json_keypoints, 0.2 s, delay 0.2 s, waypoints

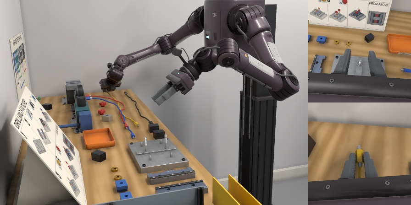R 570 -526 891, 18 -81 -56, -97 -22 0, 15. L 521 419 1058, 82 0 -58, 0 -100 0, 34. Base. Camera 825 1514 1358, -25 -93 -26, -96 27 -4
{"right": {"points": [547.5, -429.1, 958.6, 586.8, -521.9, 891.1, 552.3, -529.8, 891.2]}, "left": {"points": [422.7, 419.2, 1127.7, 520.8, 392.1, 1058.5, 520.6, 446.5, 1058.3]}, "base": [0.0, 0.0, 0.000]}

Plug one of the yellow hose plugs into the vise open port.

{"right": {"points": [537.8, -431.2, 973.0, 585.3, -518.8, 905.4, 566.5, -526.5, 905.3]}, "left": {"points": [422.7, 419.0, 1127.7, 520.7, 392.0, 1058.5, 520.5, 446.4, 1058.3]}, "base": [0.1, -0.1, 0.000]}
